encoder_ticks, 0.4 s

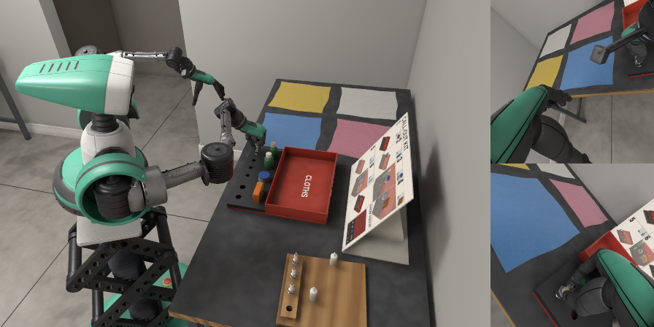R joints 92 -8 -92 68 46 -86 89, 551 151 61, 3 -1 -100, 98 -19 3, 0, tips 16 39 124, 16 56 126, 7 45 63, -10 43 56, -22 42 51. L joints 53 108 -35 130 88 -59 33, 419 357 190, 0 0 -100, -100 1 0, 96, tips 15 12 123, 21 -106 124, 4 -106 125, -13 -107 122, -28 -104 102. Torso joints 234. Base. Camera 174 -1024 975, 21 75 -63, 95 -31 -5
3095,1957,1004,2819,2574,1069,3064,0,16,39,124,16,56,126,7,45,63,-10,43,56,-22,42,51,2650,3274,1655,3524,3053,1377,2424,96,15,12,123,21,-106,124,4,-106,125,-13,-107,122,-28,-104,102,234,0,0,2048

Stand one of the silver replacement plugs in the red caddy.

3088,1954,999,2811,2571,1075,3064,0,21,72,107,23,22,106,7,45,62,-10,42,56,-22,42,51,2649,3272,1656,3522,3052,1375,2424,96,15,12,123,21,-106,124,4,-106,125,-13,-107,122,-28,-104,102,234,0,0,2048
